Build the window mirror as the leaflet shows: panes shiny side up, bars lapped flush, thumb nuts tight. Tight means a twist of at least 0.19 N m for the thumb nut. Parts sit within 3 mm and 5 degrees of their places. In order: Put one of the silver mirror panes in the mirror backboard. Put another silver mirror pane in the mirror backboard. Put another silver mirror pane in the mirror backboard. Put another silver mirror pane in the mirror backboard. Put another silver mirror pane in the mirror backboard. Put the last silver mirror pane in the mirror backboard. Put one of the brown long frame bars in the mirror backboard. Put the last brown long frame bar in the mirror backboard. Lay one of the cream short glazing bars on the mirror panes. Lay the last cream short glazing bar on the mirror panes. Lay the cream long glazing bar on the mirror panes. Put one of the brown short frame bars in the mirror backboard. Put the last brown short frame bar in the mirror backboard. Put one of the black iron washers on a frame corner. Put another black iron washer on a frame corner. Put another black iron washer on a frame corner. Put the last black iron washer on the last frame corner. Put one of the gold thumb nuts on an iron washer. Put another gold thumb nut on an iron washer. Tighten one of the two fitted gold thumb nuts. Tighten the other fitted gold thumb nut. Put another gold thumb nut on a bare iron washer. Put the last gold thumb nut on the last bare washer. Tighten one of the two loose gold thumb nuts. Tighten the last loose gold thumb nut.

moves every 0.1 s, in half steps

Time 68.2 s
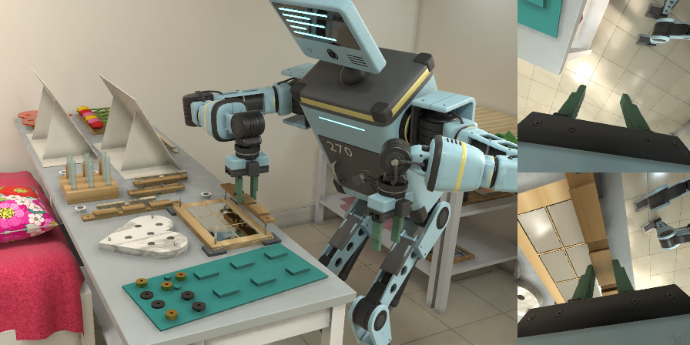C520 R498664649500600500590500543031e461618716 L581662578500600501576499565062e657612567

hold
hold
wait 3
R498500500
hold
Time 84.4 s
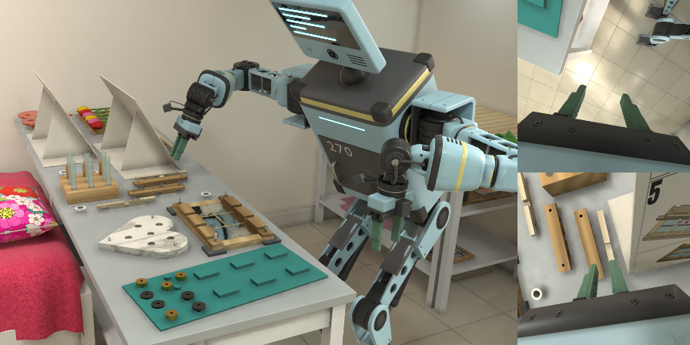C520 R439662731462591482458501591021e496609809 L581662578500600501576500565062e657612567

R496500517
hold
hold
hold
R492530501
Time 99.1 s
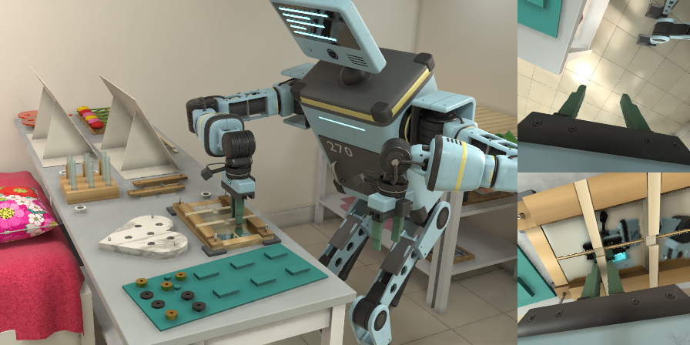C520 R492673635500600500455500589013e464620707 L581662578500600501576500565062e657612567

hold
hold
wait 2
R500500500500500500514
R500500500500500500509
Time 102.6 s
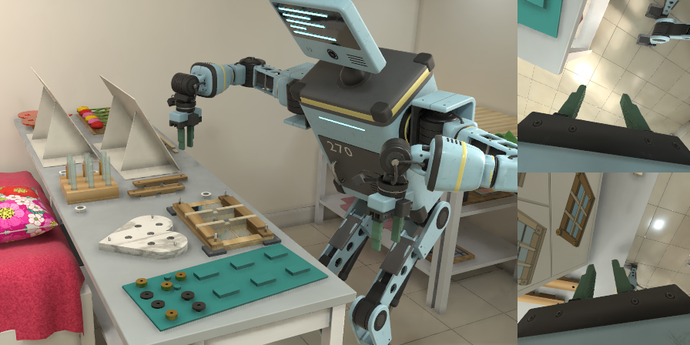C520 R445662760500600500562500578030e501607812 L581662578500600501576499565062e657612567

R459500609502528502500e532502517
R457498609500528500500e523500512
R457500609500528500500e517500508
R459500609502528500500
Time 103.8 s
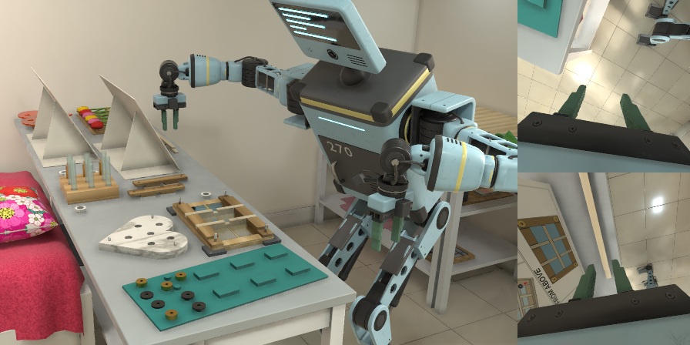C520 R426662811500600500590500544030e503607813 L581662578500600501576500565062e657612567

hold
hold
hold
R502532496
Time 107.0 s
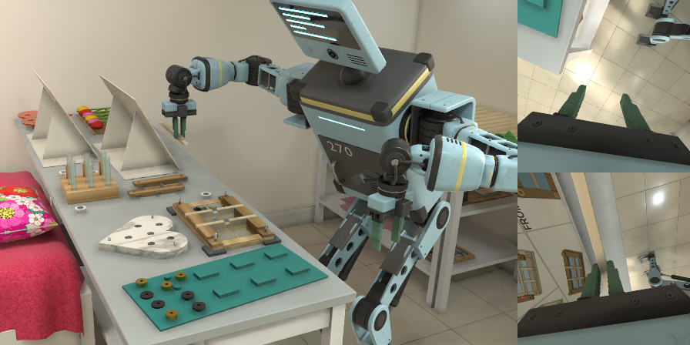C520 R439659774499600500591500542013e506606814 L581662578500600501576499565062e657612567

R543500389498502500500e470506485
R543502389e461502478
R541500389e453502473
R543500389500502500500e444510466
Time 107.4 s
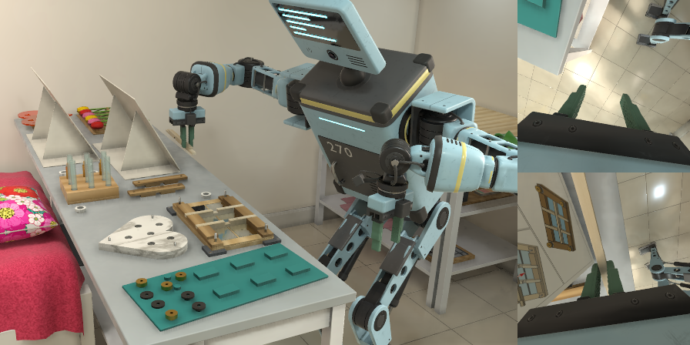C520 R449659750499600500591501541013e498607810 L581662578500600501576499565062e657612567

R541500389
R541502391
R543500391
R543498391500502500500
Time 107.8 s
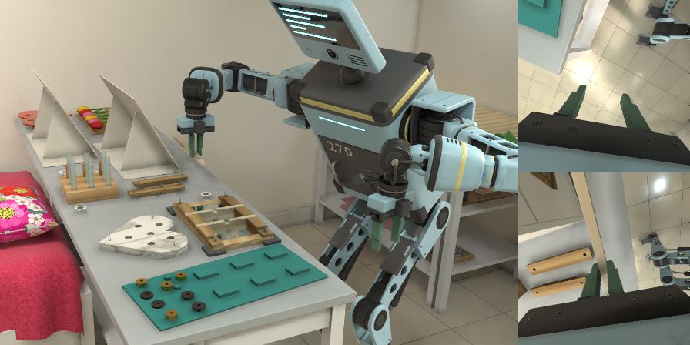C520 R458659725499600501592501540013e483609798 L581662578500600501576499565062e657612567

R541500391
R541500391
R541500391e437506400
R539500389
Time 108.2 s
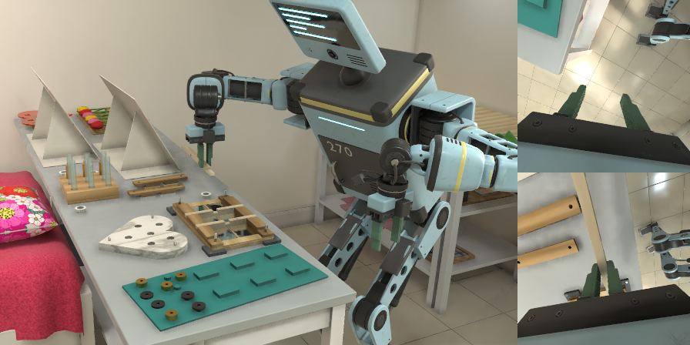C520 R467659701499600501592501539013e467612777 L581662578500600501576499565062e657612567

R534500388498500500500
R532502388
R533502390498498500500
R533502390e485502377
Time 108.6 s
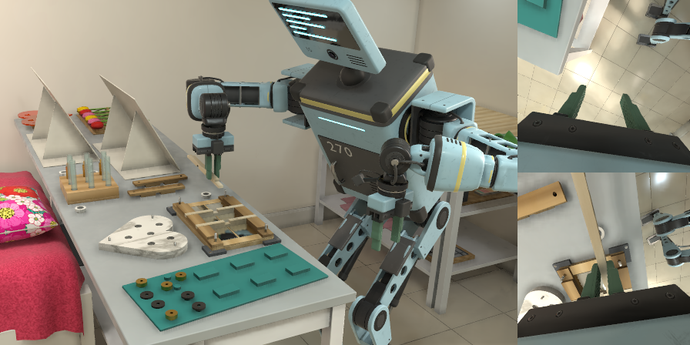C520 R474659676499600501592501540013e459614751 L581662578500600501576499565062e657612567

R532502388500498500500e493498380
R532502388500496500500e504498381
R532502388
R532502388498498500500
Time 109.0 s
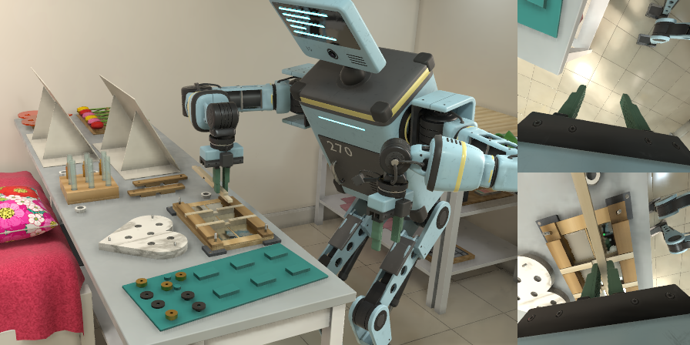C520 R482660651499600502591500541013e459614724 L581662578500600501576499565062e657612567

R530502388498498500500
R529504392498496500500
R525512411
R519522432
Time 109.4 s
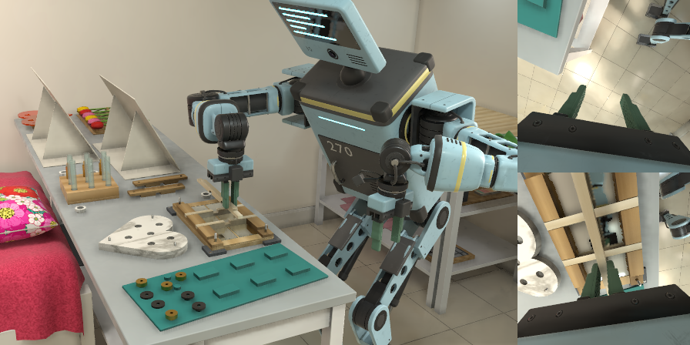C520 R488661628499600501590500543013e466615702 L581662578500600501576499565062e657612567

R510534461
R503538486
R498526498
hold
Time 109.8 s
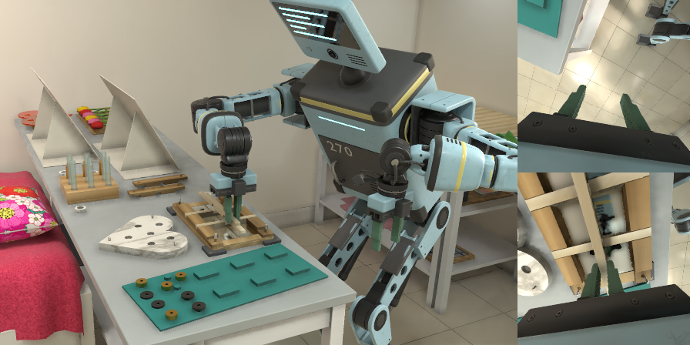C520 R490668623499600501590501543013e469618697 L581662578500600501576499565062e657612567

R500500502
hold
hold
R500504500502498500500
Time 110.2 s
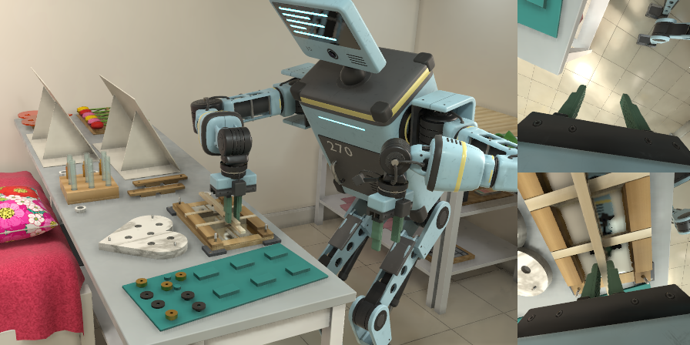C520 R490668623499600500590501543013e469618697 L581662578500600501576500565062e657612567

R502510502
R502512502
R500510500
R500510500
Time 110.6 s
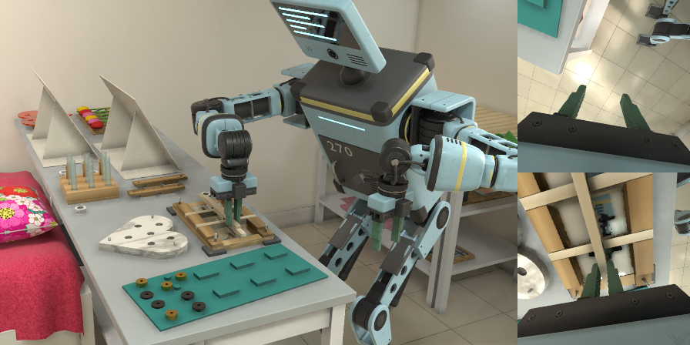C520 R490670623499600501590500544013e469619697 L581662578500600501576499565062e657612567

R500512500
R500512500
R500510500
R500510500
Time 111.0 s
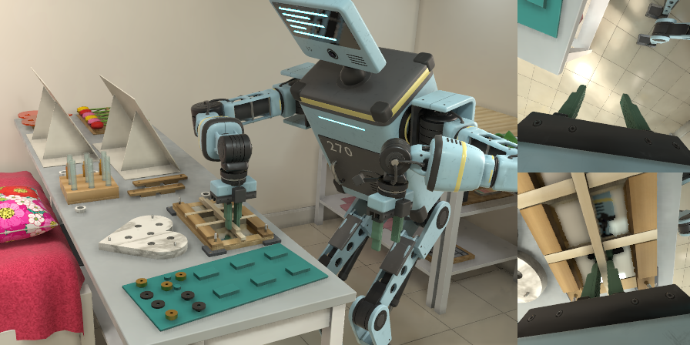C520 R490673623499600501590500544013e469620697 L581662578500600501576499565062e657612567

R500510500
hold
hold
R500504500500500500514
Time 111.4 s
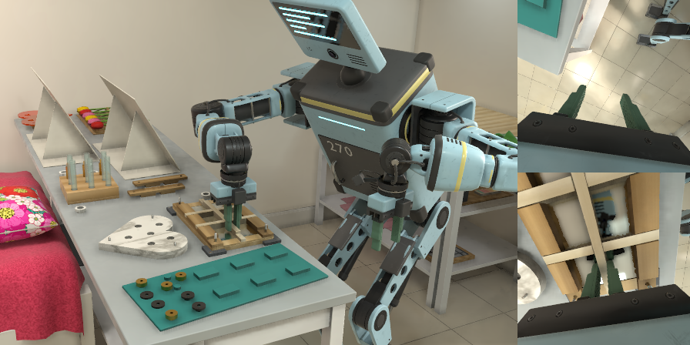C520 R490673623499600501590501544013e469621697 L581662578500600501576500565062e657612567

R500502500500500500509
hold
hold
hold
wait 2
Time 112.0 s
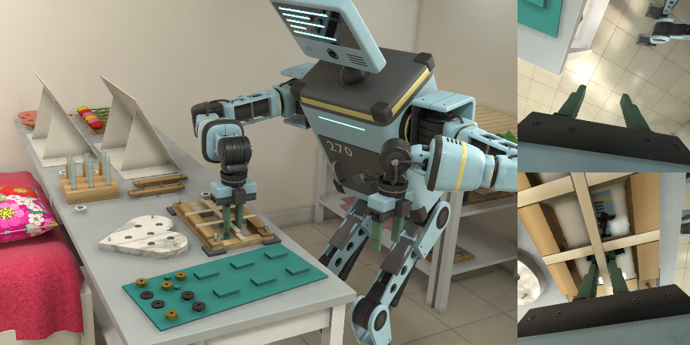C520 R490674623499600501590501544022e469621697 L581662578500600501576499565062e657612567

R500480500
R500460502500498500526
R493448513500486500500
R483448530500470500500
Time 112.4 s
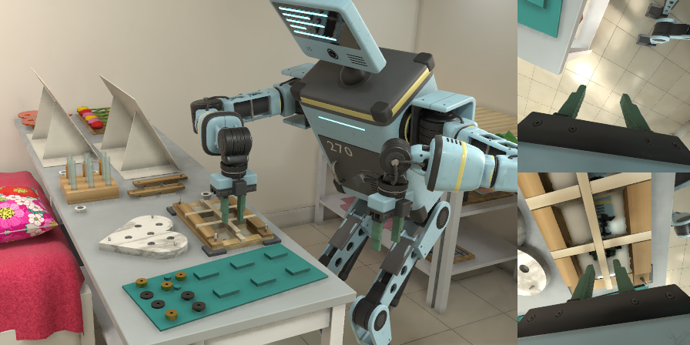C520 R489666624499600501588501548040e468617698 L581662578500600501576499565062e657612567

R464464562500460500500
R450488594500456500500
R443500607500454500500
R443500609502452500500e470496614
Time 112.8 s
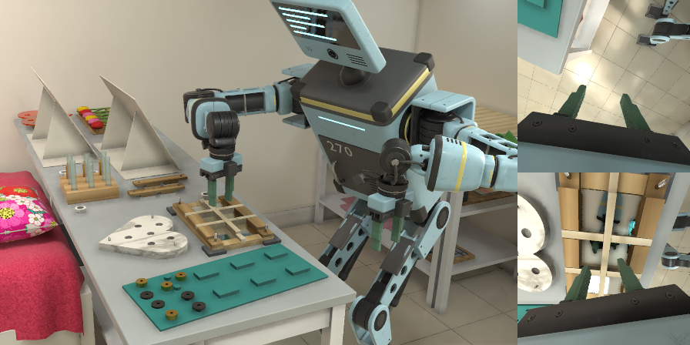C520 R481662640498600500571501571048e461615717 L581662578500600501576499565062e657612567

R443500609502450498500e478492617
R443500607502452498500
R443500607502452500500
R443500609502452500500
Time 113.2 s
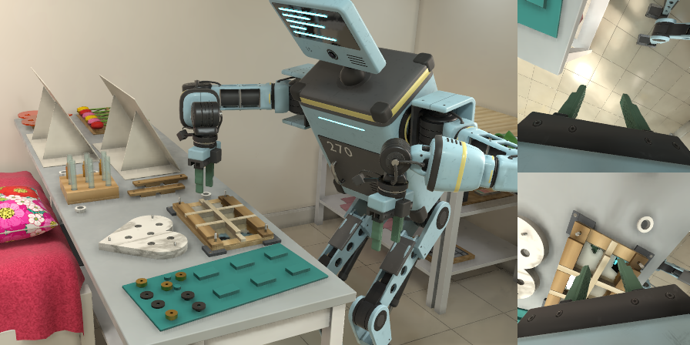C520 R467662666499600500535501594048e458614743 L581662578500600501576500565062e657612567

R443500609502452500500
R443500607500450500500
R443500607500450500500
R443500607502452500500
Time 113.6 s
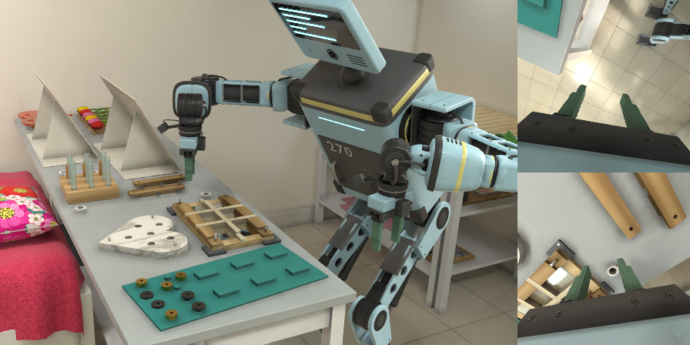C520 R454662691499600499498501600048e463614768 L581662578500600501576500565062e657612567

R445500604502452500500
R446500600502454500500
R453500587502462500500
R463500568500468500500
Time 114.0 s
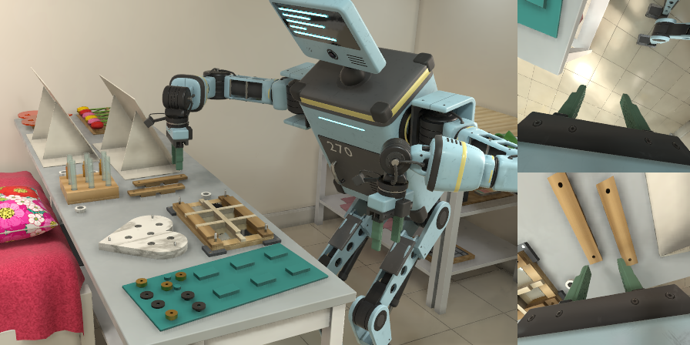C520 R444662710499600499469500595048e471612784 L581662578500600501576500565062e657612567

R475500547500476500500
R483500530502486500500
R492500515502494500500
hold
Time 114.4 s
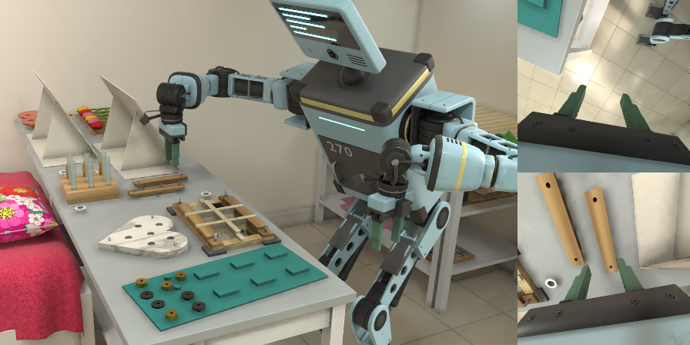C520 R439662720500600500454500589048e475612789 L581662578500600501576499565062e657612567

hold
hold
R492530503
R485560508
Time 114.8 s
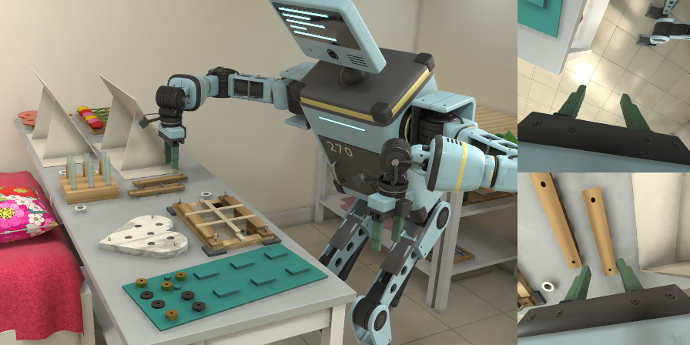C520 R438666720500600500454500589048e474612789 L581662578500600501576500565062e657612567

R487564507
R492550503500498500500
R498536500
R500526500
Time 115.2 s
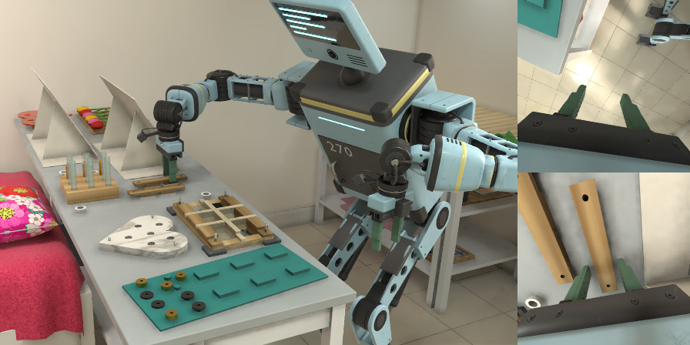C520 R436677721500600500454500589048e474614788 L581662578500600501576499565062e657612567

R500514500
hold
hold
R500500500500500500460
R500500500500500500460
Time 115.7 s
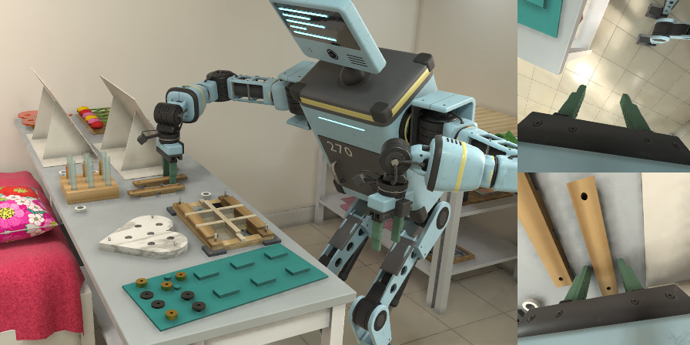C520 R436678721500600500454500589047e474615788 L581662578500600501576499565062e657612567

R500500500500500500460
R500500500500500500468
hold
hold
R500482500
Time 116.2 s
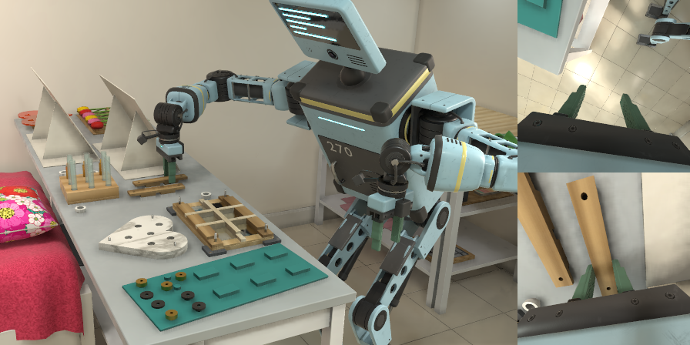C520 R436678721500600500454500589031e474615788 L581662578500600501576499565062e657612567

R500460500
R500440500
R503430494e498482502
R523440469500502500500
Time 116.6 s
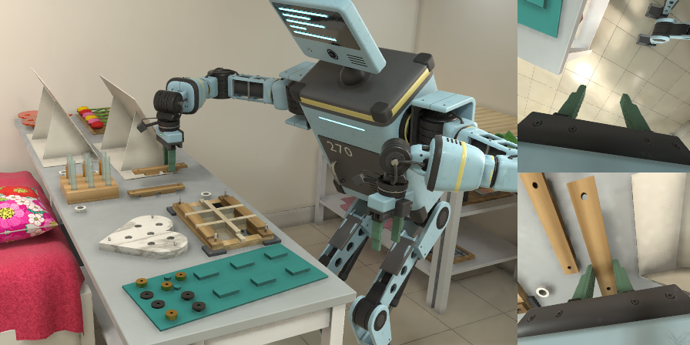C520 R437666721500600500454500589031e474612789 L581662578500600501576500565062e657612567

R544456443
R562480423
R571494410
R575500406e463502432
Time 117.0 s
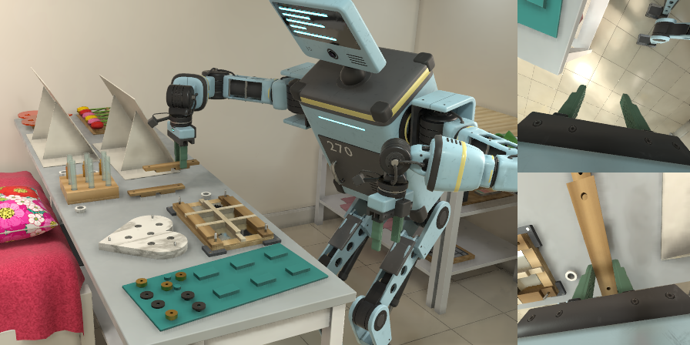C520 R449660705499600500454500589031e468612779 L581662578500600501576499565062e657612567

R575500406498502500500
R575498408
R573500410
R566506417
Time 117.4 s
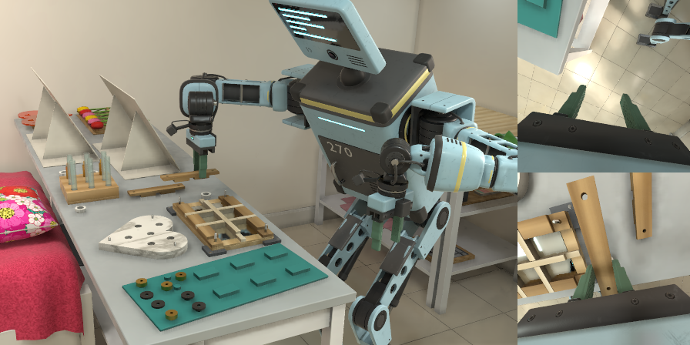C520 R465660684499600500455500589031e461613761 L581662578500600501576500565062e657612567

R557512428500502500500e483504419
R537524454
R518532478
R506524495
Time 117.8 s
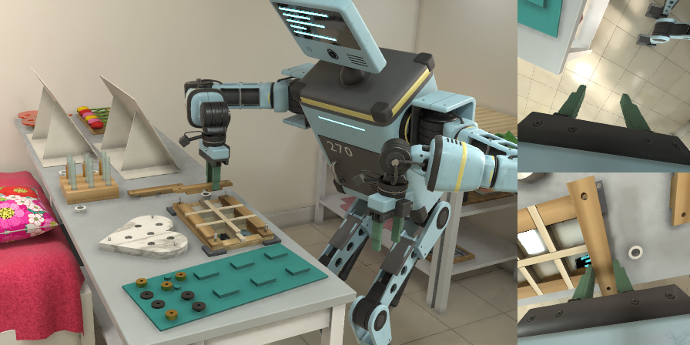C520 R474665673499600500456499590031e458615749 L581662578500600501576499565062e657612567

R500508500
hold
R500500500
hold
R498504498500498500500
